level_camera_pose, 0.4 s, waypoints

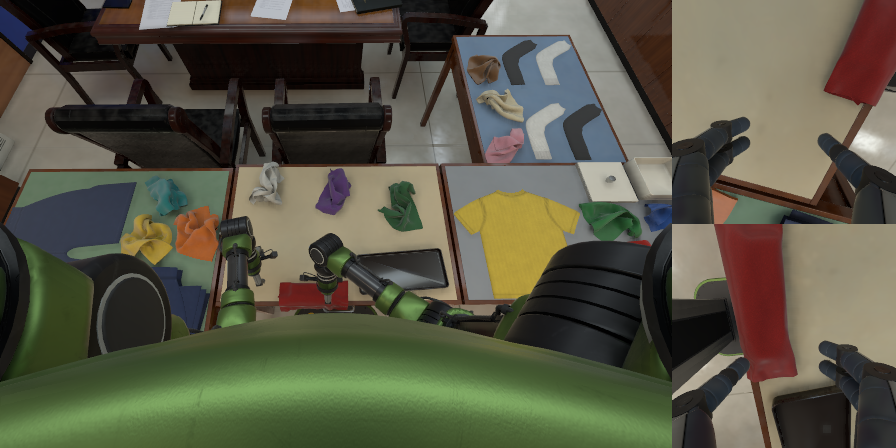R -26 951 149, 0 100 6, 0 -6 100, 75, tips 0 -46 145, 12 46 147, -12 46 147. L -267 956 205, 0 100 4, 21 4 -98, 73, tips 0 46 145, 12 -45 146, -12 -44 146. Base. Head 0 69. Camera 1808, 0 93 36, 100 0 0
R494738287500600506500494600075t500500500i500500500m500500500 L433739301500600504521504402073t500500500i500500500m500500500 B500500500 E500500

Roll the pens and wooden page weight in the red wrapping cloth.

R500740284500600503500497600076i500501500m500501500 L445741290500600503507503400074 B500501500 E502500
